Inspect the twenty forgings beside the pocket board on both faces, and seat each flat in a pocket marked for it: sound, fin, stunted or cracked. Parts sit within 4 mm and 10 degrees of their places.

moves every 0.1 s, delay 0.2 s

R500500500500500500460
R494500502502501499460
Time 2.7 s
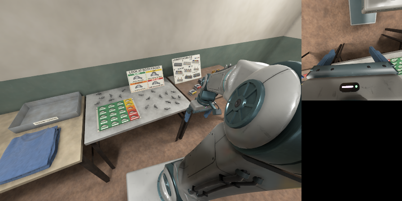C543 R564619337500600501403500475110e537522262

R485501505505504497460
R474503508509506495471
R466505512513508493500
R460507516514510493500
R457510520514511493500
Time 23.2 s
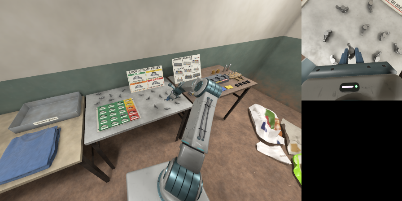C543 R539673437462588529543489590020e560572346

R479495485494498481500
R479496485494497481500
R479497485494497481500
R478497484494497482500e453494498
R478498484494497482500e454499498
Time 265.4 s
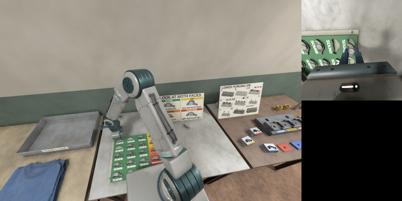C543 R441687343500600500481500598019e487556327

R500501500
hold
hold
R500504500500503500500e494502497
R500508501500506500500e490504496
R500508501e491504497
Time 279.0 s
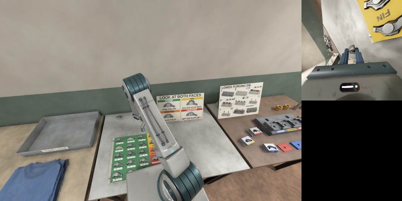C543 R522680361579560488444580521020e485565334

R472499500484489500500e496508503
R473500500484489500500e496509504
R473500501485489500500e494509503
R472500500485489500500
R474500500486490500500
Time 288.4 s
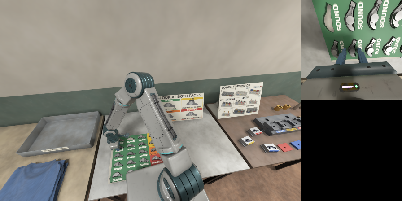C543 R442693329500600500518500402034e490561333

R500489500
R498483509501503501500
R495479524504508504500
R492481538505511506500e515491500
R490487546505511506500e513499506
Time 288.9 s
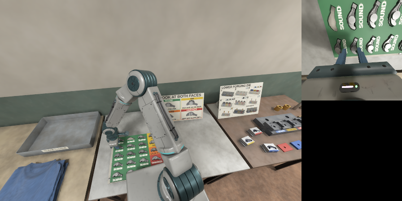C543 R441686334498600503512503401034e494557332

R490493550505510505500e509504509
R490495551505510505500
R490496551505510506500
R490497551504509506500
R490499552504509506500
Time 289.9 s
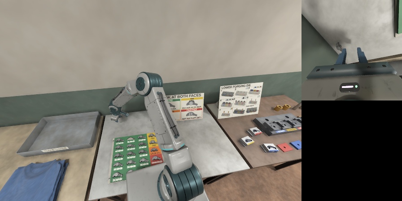C543 R430682388481595523472518406034e499568343

R495509529504508505500
R496509517503505505500
R498507507502503503500
R499503502
hold
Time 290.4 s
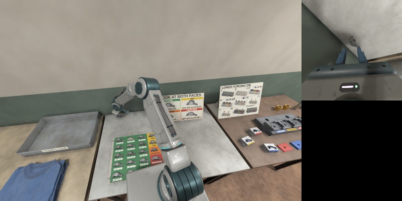C543 R427686402476592531460520411034e496575346

hold
hold
R500506499500501500500
R500512498499502501500
R500514498499502501500
R501513500500501500500
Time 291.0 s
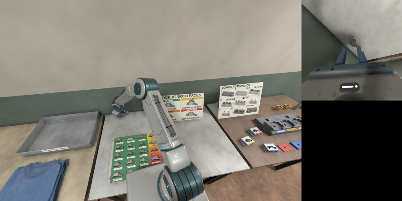C543 R427688402476592532458520411034e494576346

R500511500
R500508500
hold
R501501500
R500500500
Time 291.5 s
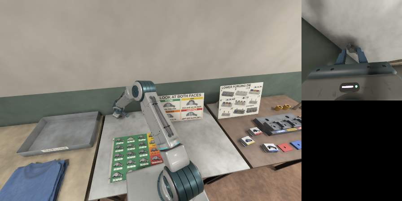C543 R427694402477592532457519412034e492579347

hold
hold
hold
R500500500500501500466
hold
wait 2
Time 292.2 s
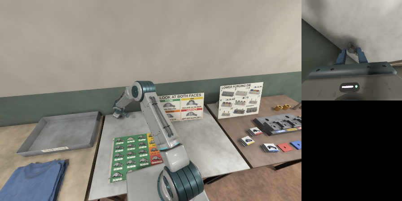C543 R427694402477592532456519412021e492579346

R500497500
R500490500
R501482498499499501500
R503476494496498502500
R506482490492496503500
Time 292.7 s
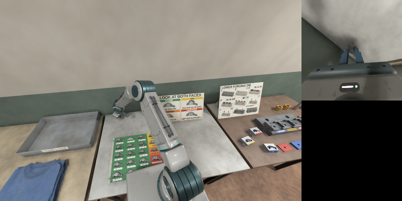C543 R427691401477592532457519412020e494576346

R508499487489495505500
R506513488489496505500
R503519493493497503500
R501518497496498502500
R500513498
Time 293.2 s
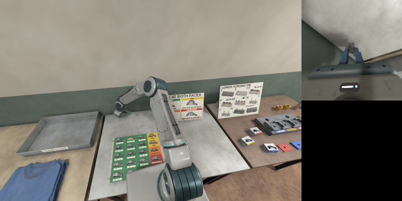C543 R430689396469594516462503408020e508581353

R501507499
hold
R500501500
hold
hold
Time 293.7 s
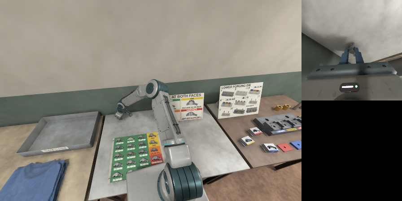C543 R430694396468594513463500407020e508584354

R500501500500500500516
hold
R500501500
hold
R500500500502500503500
R501500500504500510500
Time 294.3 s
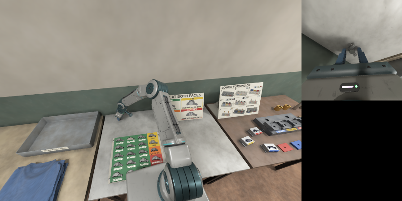C543 R430694396468594513463500407036e508584355

R502500500506500515500
R502500500507500517500
R500500499507500516500
R500500500505500514500
R500500500503500510500
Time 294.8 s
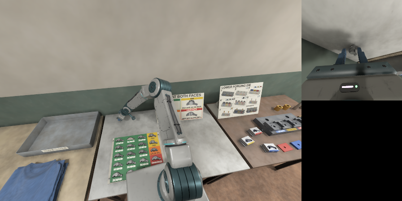C543 R430695396446581523463501407036e512581354

hold
R499500500501500501500
hold
hold
R500500500500500500482
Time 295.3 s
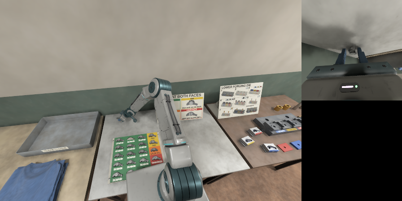C543 R430695396439575525463501407036e512581354

hold
hold
hold
R500495500
R500487500
R502482499500500496500
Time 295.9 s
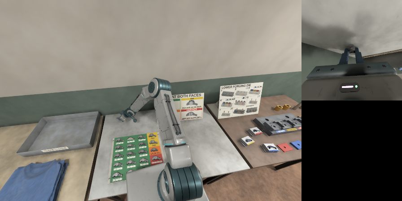C543 R430695396439575525463501407020e512580354

R504483498500499489500
R506487496501498485500
R509491494501497482500
R512493491500498481500e488485489
R514494490500498481500e489488490
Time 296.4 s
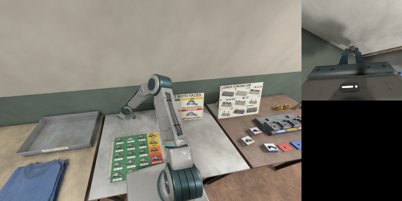C543 R432687394452584525465508407020e509571348

R515496488500497481500e487490490
R516496487499497480500e486492490
R516497486498497480500
R517497486498497481500
R518497486499497481500
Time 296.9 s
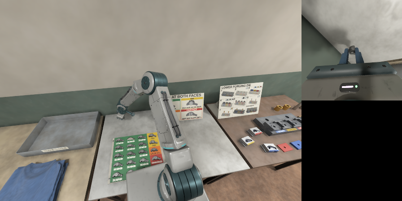C543 R440684388484596523475518405020e502566343

R518497486499497480500
R518498486498497480500
R518498485497498481500
R518498485497498481500
R517497486497497481500
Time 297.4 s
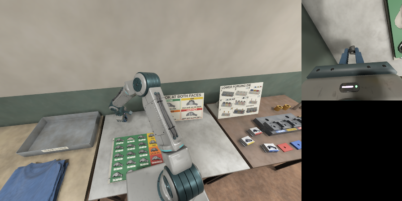C543 R450683380517597520487522403020e494565339

R517497486497497481500
R518498486497498481500
R517498486497498481500
R516498487496497481500
R515499488496497481500
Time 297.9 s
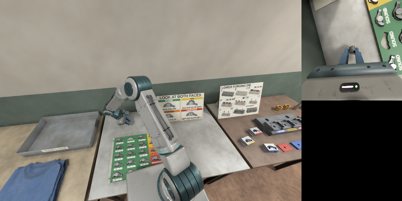C543 R459682372549586516499519402020e484569336

R515500488496498481500
R513501489496498481500
R512502490496498481500e482525501
R511504492496499481500
R509507494496499481500
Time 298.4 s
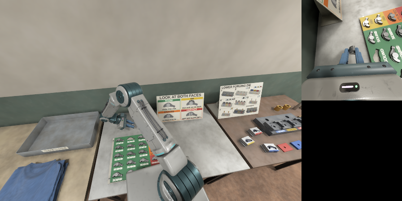C543 R467682366575564513508510401020e475579336

R504510495496499484500
R499513497497500490500
R494513499499500496500
R489512499500500501500
R486512498499500506500
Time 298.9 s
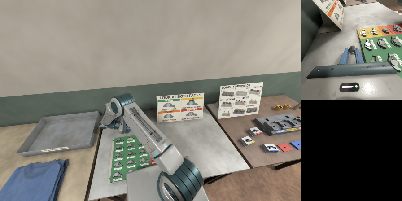C543 R469687363590543510511501401020e467594335

R485512498499500511500
R486513498498500515500
R489512499498500518500
R492508499498500520500
R495505499498500520500
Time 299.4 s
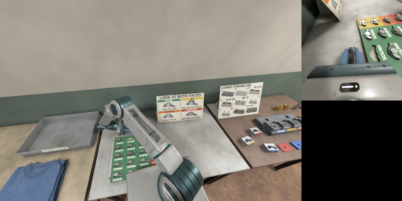C543 R462693363581557509511500401020e469592336

R496503499498500520500
R497502500498500520500e531475511
R498501500498500519500
R499501500498500516500
R499500499498500511500
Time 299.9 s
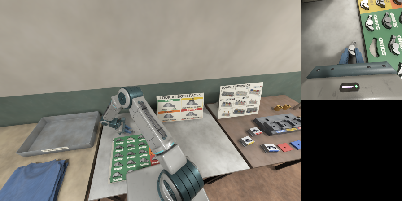C543 R459695362556583507511501401020e482579341

R500500500499500506500
R500500500
hold
hold
R500501500499500506522
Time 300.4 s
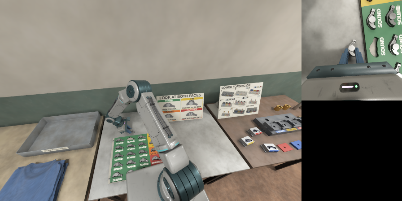C543 R459695362544590506511501401020e487575342

R501501500498500513500
R503499501498501516500
R502499501498501517500
R500500501498500518500
R500499501498500517500
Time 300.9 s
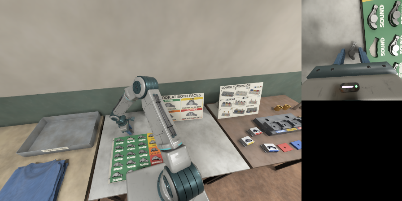C543 R459695363523597503511500401042e498570344

R500499500499500514500
R500499500499500511500
R500500499499500507500
R500500500
R499500500
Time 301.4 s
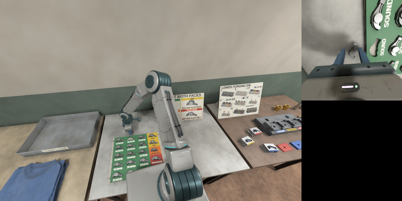C543 R459695363500600501511501401042e510566346

hold
R500500500500500500460
R500500500500500500460
R500500500500500500470
hold
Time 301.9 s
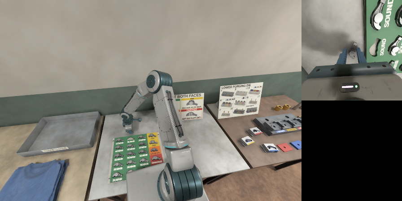C543 R459695363500600501511501401019e510567346

R500499500
R500494500
R501486499
R502477493500498500500
R503473484500497500500
R504479471500495500500
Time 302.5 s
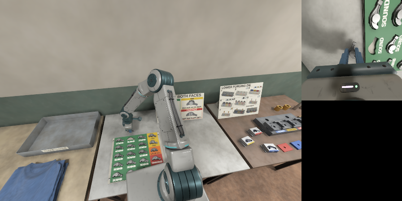C543 R460690361500600501512501401019e512562343

R505489463500493500500
R505503469500494500500e495493492
R504514480499496500500e492503501
R502515491e491507504
R500510497e493506503
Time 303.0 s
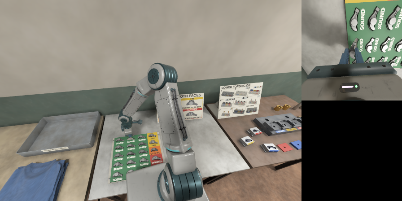C543 R462687347499600501521501402019e511555338

R500505499e497503502
Re499501500
hold
R500499500
hold
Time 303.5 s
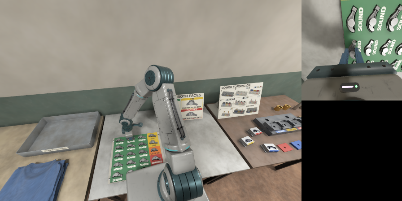C543 R462690346499600500522500402019e509557338

hold
R499504500500504500500
R499508501500507500500
R499509501500505500500
R500506500
hold
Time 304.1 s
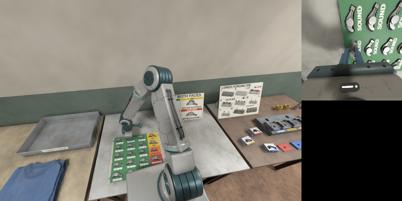C543 R462692346500600500516500401019e507558339

hold
R500500500
hold
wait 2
R500500500500500500523
hold
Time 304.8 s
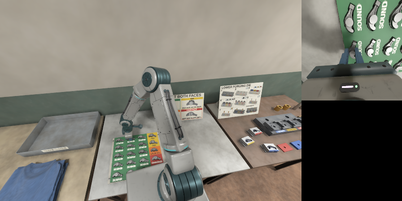C543 R462693346499600500515500401019e506559339

hold
hold
R500496500
R500489500
R503478499
R508466498
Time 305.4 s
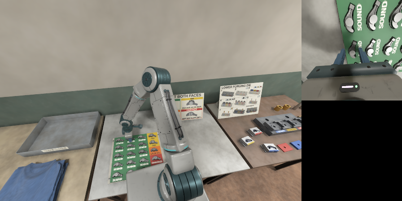C543 R461692346499600500515500401042e507557338

R514459496
R521458494
R525459493
R527460492e535473469
R526464491e531476468
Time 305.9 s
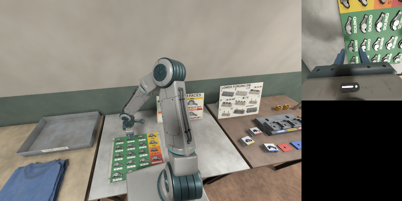C543 R469672344499600501515501401042e522542326

R524471492e524480468
R519478493e516485473
R514484495e511490480
R508491497500500499500e506494488
R503497499e502498495
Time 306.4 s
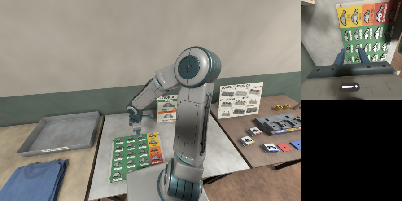C543 R481656340500600501515501401042e534532310

hold
hold
hold
hold
hold
